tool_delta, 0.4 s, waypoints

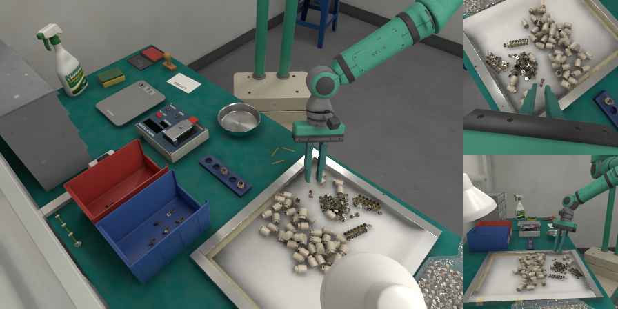R 219 756 553, 1 91 -41, -100 0 -2, 21. Camera 812, -2 76 65, 100 2 0

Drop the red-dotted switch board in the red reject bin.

R501502544493501514500
